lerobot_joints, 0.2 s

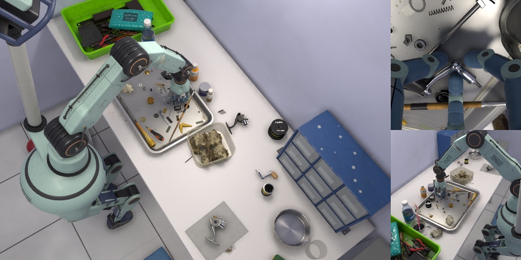R joints -7 36 96 -2 37 14, 497 69 18, 0 1 -100, 100 -10 0, 22, tips 0 -19 146, 17 9 146, -16 9 146. Torso joints 197. Camera -45 -685 1513, 30 34 -89, 83 -55 7
{"j1.pos": -7.3, "j2.pos": 36.3, "j3.pos": 96.0, "j4.pos": -1.7, "j5.pos": 37.1, "j6.pos": 14.0, "grip.pos": 15, "thumb_x.pos": 0.0, "thumb_y.pos": -18.9, "thumb_z.pos": 146.2, "index_x.pos": 16.7, "index_y.pos": 9.2, "index_z.pos": 146.3, "middle_x.pos": -16.2, "middle_y.pos": 9.3, "middle_z.pos": 146.1, "t1.pos": 197.0}

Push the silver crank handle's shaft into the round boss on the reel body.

{"j1.pos": -7.2, "j2.pos": 36.3, "j3.pos": 96.0, "j4.pos": -1.7, "j5.pos": 37.1, "j6.pos": 14.0, "grip.pos": 10, "thumb_x.pos": 0.0, "thumb_y.pos": -15.0, "thumb_z.pos": 146.2, "index_x.pos": 12.7, "index_y.pos": 7.2, "index_z.pos": 146.4, "middle_x.pos": -13.1, "middle_y.pos": 7.8, "middle_z.pos": 146.2, "t1.pos": 197.0}
